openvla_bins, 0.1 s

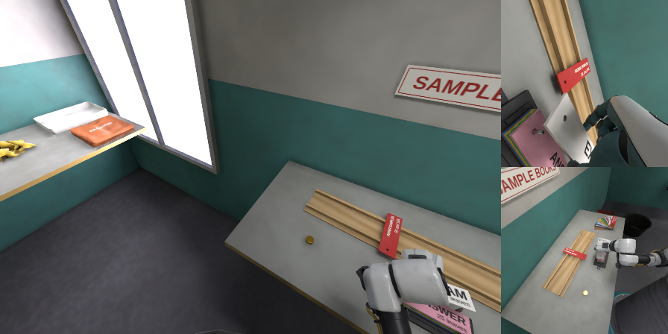R 447 301 524, 53 76 37, 39 -60 70, 29, tips 15 16 124, 15 75 125, 6 45 63, -10 42 56, -22 42 51. Base. Camera 662, 0 -77 -64

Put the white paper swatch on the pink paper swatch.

129 134 126 128 135 133 37 128 128 128 128 128 128 128 128 128 128 128 128 128 128 128 128 128 128
